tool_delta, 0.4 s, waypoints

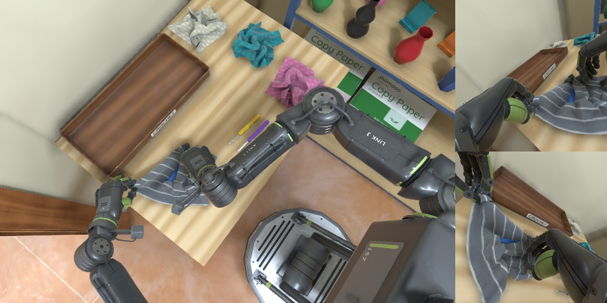R -87 881 176, -2 100 2, -55 -3 83, 19, tips 15 30 124, 21 65 125, 4 65 125, -13 63 121, -27 65 109. L -254 863 118, 24 92 32, 27 26 -93, 0, tips 16 -44 122, 21 -57 125, 4 -54 124, -12 -52 122, -27 -54 109. Base. Camera 933, 1 97 25, 100 -1 0

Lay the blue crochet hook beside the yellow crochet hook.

R497493528499500500494t500503499i500497499m500498499r500501500l500500500 L500500500499500499500t501492497i499506497m500501499r500499500l500500500 B500499500
